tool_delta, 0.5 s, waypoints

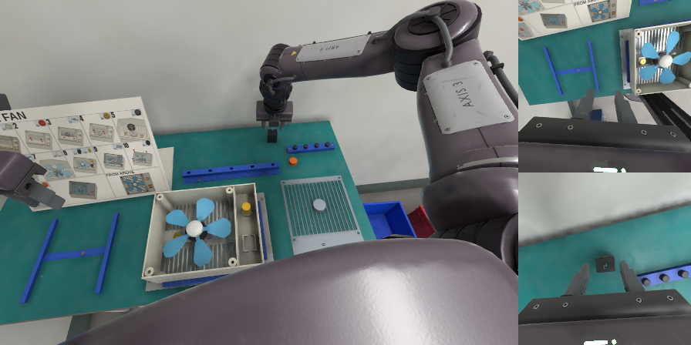R 49 572 554, 1 96 28, 100 0 -3, 49. L -377 354 164, 0 100 0, 99 1 -11, 33. Base. Camera 651, 0 85 53, 100 0 0

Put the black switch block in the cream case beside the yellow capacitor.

R489501536500500500472 L500499500499500501500 B500500500
